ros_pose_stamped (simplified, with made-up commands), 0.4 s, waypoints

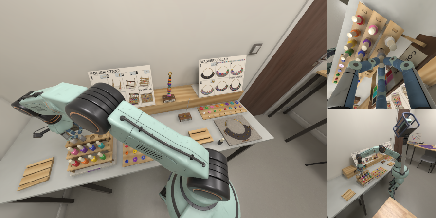R 571 309 1014, 3 -4 -100, 88 -47 5, 11, tips 0 -13 146, 12 7 146, -12 7 146. Base. Head -43 49. Camera 27 157 1557, 48 -45 -75, -68 -73 0
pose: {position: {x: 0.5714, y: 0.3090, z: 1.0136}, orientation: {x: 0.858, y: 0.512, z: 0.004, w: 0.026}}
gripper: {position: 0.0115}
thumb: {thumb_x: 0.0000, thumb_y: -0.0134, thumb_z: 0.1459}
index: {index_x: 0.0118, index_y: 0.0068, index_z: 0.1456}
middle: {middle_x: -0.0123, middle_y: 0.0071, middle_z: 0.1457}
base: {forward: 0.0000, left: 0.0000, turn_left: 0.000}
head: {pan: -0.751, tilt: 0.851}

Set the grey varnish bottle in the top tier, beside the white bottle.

pose: {position: {x: 0.5716, y: 0.3088, z: 1.0040}, orientation: {x: 0.858, y: 0.513, z: 0.004, w: 0.024}}
gripper: {position: 0.0000}
thumb: {thumb_x: 0.0000, thumb_y: -0.0091, thumb_z: 0.1438}
index: {index_x: 0.0055, index_y: 0.0044, index_z: 0.1425}
middle: {middle_x: -0.0043, middle_y: 0.0030, middle_z: 0.1417}
base: {forward: 0.0000, left: 0.0002, turn_left: 0.000}
head: {pan: -0.749, tilt: 0.851}
